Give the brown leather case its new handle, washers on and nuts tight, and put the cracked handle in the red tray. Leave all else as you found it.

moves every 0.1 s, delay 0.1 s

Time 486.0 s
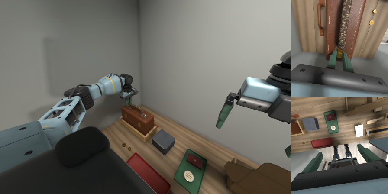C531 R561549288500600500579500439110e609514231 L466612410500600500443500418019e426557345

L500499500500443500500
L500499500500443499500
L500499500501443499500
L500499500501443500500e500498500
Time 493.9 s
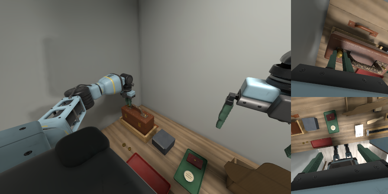C531 R561549288500600500579500439110e609514231 L466612411500600500594500465019e426557345

L500500500500443500500
L500500500501443500500e499499500
L500500500501443500500
L500500500500443499500
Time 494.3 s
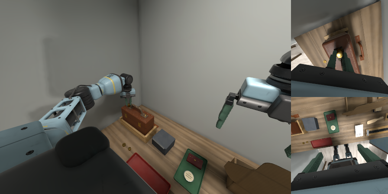C531 R561549288500600500579500439110e609514231 L466612411499600500592500538019e426558345

L500500500500444499500
L500500500501443500500e499499500
L500501500501443500500
L500501500500443499500
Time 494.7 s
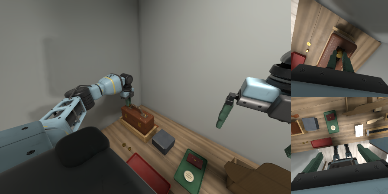C531 R561549288500600500579500439110e609514231 L466612411499600500522500598019e426558345

L500501500500443499500
L500501500501445500500e499499500
L500501500500463500500
L500501500500484500500
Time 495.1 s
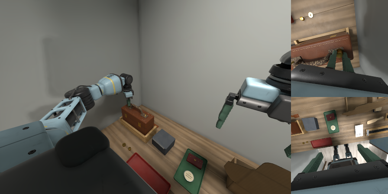C531 R561549288500600500579500439110e609514231 L466612411500600500454500589019e426558345

hold
hold
L500501500500510500510
L500501500500521500507
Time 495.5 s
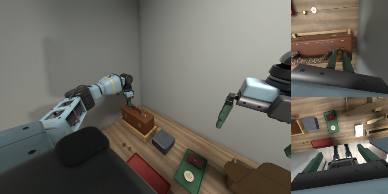C531 R561549288500600500579500439110e609514231 L466612411500600500449500586019e426558345

L500501500500536500500
L500499501500549500500
L500499500500556500500
L500500500500557500500e499497500
